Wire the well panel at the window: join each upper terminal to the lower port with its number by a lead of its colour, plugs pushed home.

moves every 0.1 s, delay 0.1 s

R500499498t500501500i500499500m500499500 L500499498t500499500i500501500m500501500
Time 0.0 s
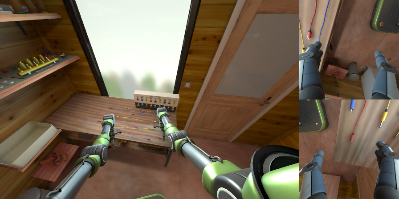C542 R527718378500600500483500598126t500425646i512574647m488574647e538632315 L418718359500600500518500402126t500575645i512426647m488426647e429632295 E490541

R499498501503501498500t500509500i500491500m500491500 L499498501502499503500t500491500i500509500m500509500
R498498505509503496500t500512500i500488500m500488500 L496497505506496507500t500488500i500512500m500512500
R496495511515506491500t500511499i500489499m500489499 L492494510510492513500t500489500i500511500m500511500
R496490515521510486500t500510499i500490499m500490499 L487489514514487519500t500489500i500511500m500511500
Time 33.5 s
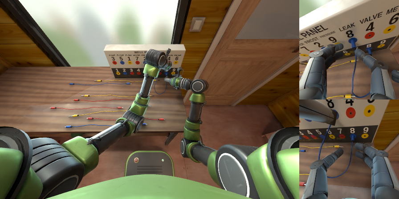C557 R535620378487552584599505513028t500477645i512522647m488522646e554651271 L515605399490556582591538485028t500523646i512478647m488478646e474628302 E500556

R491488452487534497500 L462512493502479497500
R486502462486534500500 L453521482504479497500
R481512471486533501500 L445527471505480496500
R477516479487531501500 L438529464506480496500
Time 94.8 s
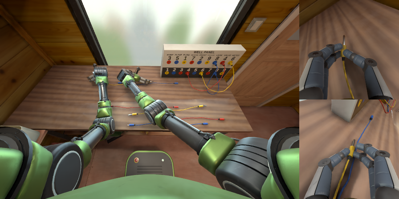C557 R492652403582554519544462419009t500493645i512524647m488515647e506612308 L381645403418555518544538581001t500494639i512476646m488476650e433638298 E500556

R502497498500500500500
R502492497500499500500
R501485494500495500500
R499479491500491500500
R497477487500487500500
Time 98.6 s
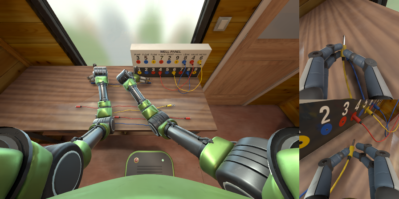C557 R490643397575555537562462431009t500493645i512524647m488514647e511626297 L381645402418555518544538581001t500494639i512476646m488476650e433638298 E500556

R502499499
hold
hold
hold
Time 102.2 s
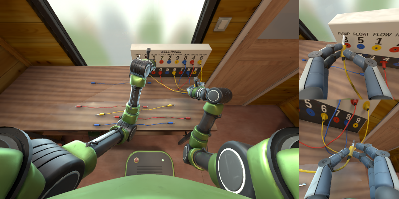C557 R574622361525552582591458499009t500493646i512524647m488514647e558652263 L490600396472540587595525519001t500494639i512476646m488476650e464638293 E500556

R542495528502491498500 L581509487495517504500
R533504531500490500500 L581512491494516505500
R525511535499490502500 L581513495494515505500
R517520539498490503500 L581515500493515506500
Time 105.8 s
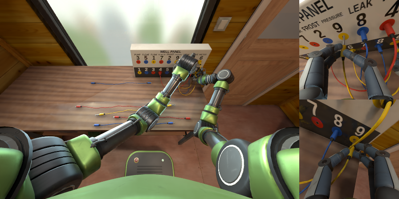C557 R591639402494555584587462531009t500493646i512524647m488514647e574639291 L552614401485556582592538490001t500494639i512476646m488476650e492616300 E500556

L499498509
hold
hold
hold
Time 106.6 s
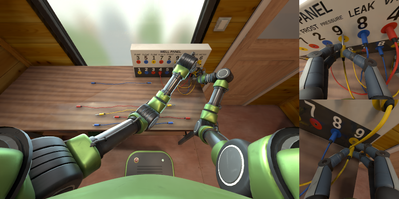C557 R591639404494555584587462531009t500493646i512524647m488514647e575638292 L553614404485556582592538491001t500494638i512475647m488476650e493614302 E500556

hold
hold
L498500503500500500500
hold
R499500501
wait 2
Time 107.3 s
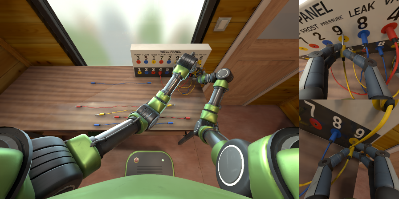C557 R591639404494555584587462531009t500493646i512524647m488514647e575638292 L553614404484556582592538492001t500494638i512475647m488476650e493614302 E500556

hold
R499500503
R499500506
hold
hold
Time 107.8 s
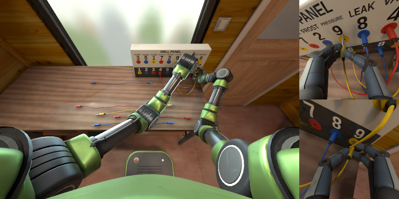C557 R591640405494555583587462531009t500493646i512524647m488514647e575638293 L553614404484556582592538492001t500494638i512475647m488476650e493615302 E500556

hold
hold
R499500502 L498500498
R499500500 L498500493
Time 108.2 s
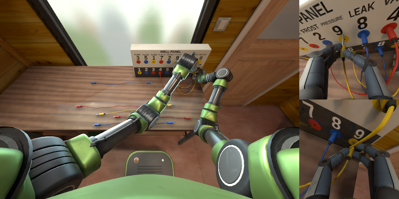C557 R591640405494555583587462531009t500493646i512524647m488513647e575638293 L553614404484556582592538492001t500494638i512475647m488476650e493614303 E500556

L498500489
L498500487i500500499
L499499488i500500498
Li500500497
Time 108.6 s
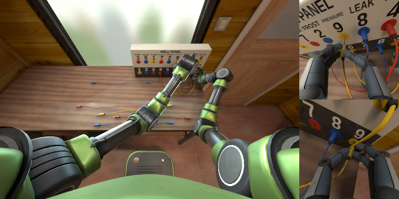C557 R591640405494555583587462531009t500493646i512524647m488513647e575638292 L552614401485556582592538491001t500494638i512475647m488476650e493616301 E500556

hold
L499499498i500500501
hold
hold
hold
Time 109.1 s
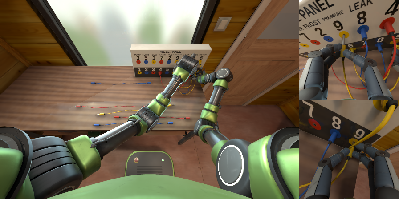C557 R591640405494555584587462531009t500493646i512524647m488513647e575638292 L553614399485556582592538491001t500494638i512475647m488476650e493617300 E500556

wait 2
L499500501496497501500
L500501503493494502500
L500502506489492503500
R499499500 L501502506489492503500
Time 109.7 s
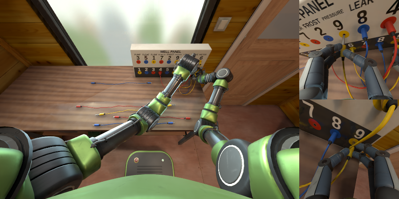C557 R591640405494555584587462531009t500493646i512524647m488513647e575638292 L552614400483557580592539492001t500494638i512475647m488476650e494615301 E500556

L500501507491494502500
L499500508
L498500510
L498499511
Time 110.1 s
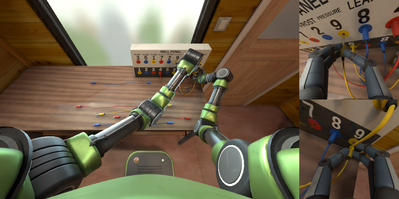C557 R591640405494555584587462531009t500493646i512524647m488513647e575638292 L553616402475565571591541495001t500494638i512475647m488476650e497607305 E500556

L499499508
hold
L499499501
hold
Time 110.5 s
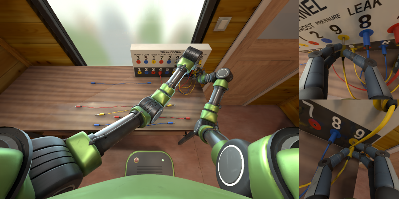C557 R591640405494555584587462531009t500493646i512524647m488513647e575638292 L553616405475566571591541495001t500494638i512475647m488476650e497604307 E500556

hold
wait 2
L499499503
L499499505
L499499505
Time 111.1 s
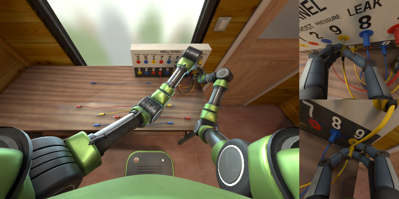C557 R591640405494555584587462531009t500493646i512524647m488513647e575638292 L553616406475566571591541495001t500494638i512475647m488476650e497604307 E500556

hold
L498499504
hold
hold
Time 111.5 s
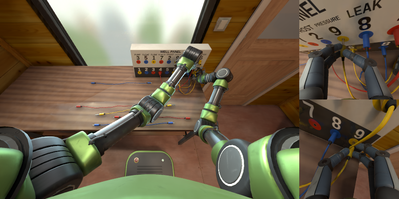C557 R591640405494555584587462531009t500493646i512524647m488513647e575638293 L553616406474566571591541495001t500494638i512475647m488476650e497603308 E500556

hold
Rt500488500i500493500m500504499 L498499502t500493495m500518495
Rt500486499m500505499 L498500499501501500500t500500501m500501500
R499501497500502500500t500486499i500494500 L495499494505508499500t500502500i500498500m500499500
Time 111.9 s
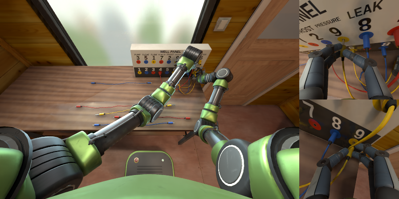C557 R591640405494555584587462531013t500487645i512521647m488514646e575638293 L553616407474566571591541495001t500494638i512475647m488475650e497603308 E500556

R500502492500504500500t500492500 L491498489509516497500t500503501i500497500m500498500
R500502487500506500500t500500501m500500501 L487498484511523496500t500504501i500496500m500498499
R500501486500507500500t500504501 L486497481512524496500i500499500
R500500489m500499500 L488497485509518497500t500501500i500502500
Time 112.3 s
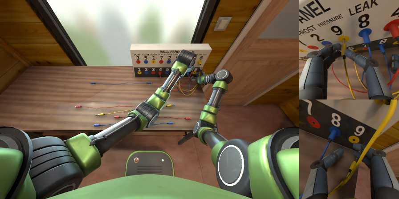C557 R591641402498555584589462527022t500478645i512517647m488518647e573639290 L551615403489560579591539483009t500499640i512472647m488473650e492612304 E500556

L492499491506510498500t500499499i500505500
Lt500499498i500507500
Li500507500
Lt500498498i500506500
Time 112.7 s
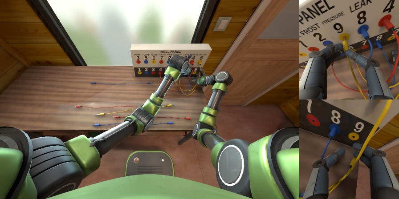C557 R592641401500555584589462524018t500482646i512517647m488517647e573641288 L550614401500555584589538475008t500500639i512478647m488472650e487621301 E500556

hold
Lt500498499
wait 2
Lt500497499
R499499499
hold
L498499499
hold
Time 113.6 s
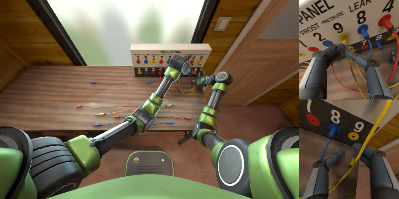C557 R591641401500555584589462524018t500482646i512517647m488517646e573641288 L550614401500554584589538475004t500499639i512482647m488472650e486621301 E500556

hold
L496498500t500512507i500506500m500515497
L495498500
Li500506499m500513497
R499499499 Lt500505502i500506500m500509499
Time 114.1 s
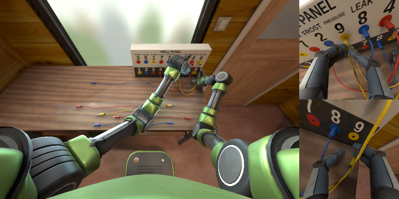C557 R592641401500555584589462524018t500482646i512517647m488517646e573641288 L549614401500554584589538475006t500508645i512487647m488484648e486621301 E500556

Li500505500m500507500
Li500505500m500506500
L499498499i500500499m500506500
L500499500i500500499m500505499
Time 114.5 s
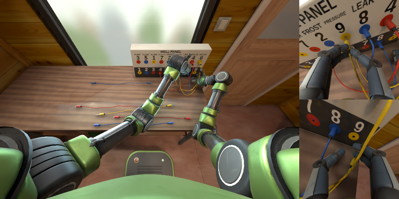C557 R592641401500555584589462524018t500482646i512517647m488517646e573641288 L549614401500554584589538475003t500512646i512491647m488492647e486621301 E500556

L502498501t500493497i500507497m500505497
L503498502t500488495i500510497m500507496
L502498505t500488494i500511496m500508496
L501499509t500486493i500512495m500509495
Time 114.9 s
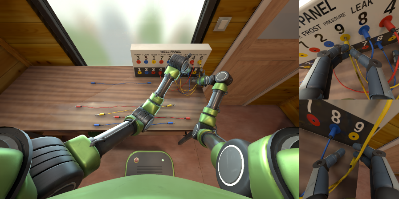C557 R592641401500555584589462524018t500482646i512517647m488517646e573641288 L549614402500554584589538475000t500510645i512491647m488494646e487621301 E500556

L500500513t500485492i500514494m500511494
L500500515t500483491i500516493m500513493
L500500518t500481490i500517492m500515492
L500501521t500480489i500519491m500516492
